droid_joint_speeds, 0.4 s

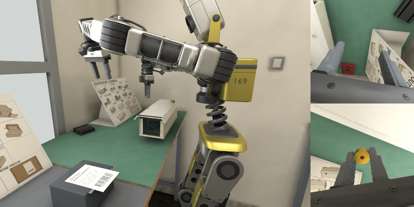R joints 89 53 -81 127 -85 97 -132, 340 -178 195, 0 0 -100, -45 89 0, 24. L joints 104 16 -85 64 -66 94 124, 508 24 314, -10 -29 -95, 95 -31 0, 60. Torso joints 464. Base. Camera 159 739 368, 14 -96 -23, -99 -15 2

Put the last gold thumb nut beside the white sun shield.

[0.03, -0.83, -0.02, -0.12, 0.00, 0.00, -0.48, 0.85, 0.01, 0.00, 0.00, -0.01, 0.00, 0.01, 0.00, 0.46, -0.003, 0.000, 0.000, 0.000]
